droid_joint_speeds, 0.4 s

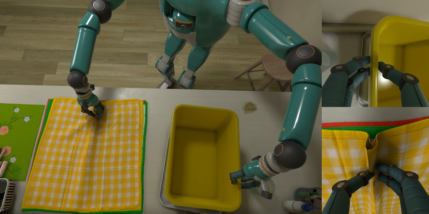R joints 105 27 -90 34 109 -61 -100, 705 -68 20, 16 23 -96, -59 81 9, 3, tips 0 -10 144, 12 11 145, -12 10 145. L joints 121 88 -113 55 -54 63 -75, 612 573 202, 36 -7 -93, 47 -85 25, 4, tips 0 11 144, 12 -15 146, -12 -7 146. Torso joints 410. Camera 814 356 960, -33 -20 -92, -60 80 4

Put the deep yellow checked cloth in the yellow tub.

[0.01, 0.00, -0.02, 0.03, -0.02, 0.02, 0.05, 0.63, 0.000, -0.020, -0.002, 0.000, 0.007, -0.001, 0.000, 0.007, -0.001, 0.00, 0.00, 0.00, 0.00, 0.00, 0.00, 0.00, 1.00, 0.000, 0.000, 0.000, 0.000, 0.000, 0.000, 0.000, 0.000, 0.000, 0.000]
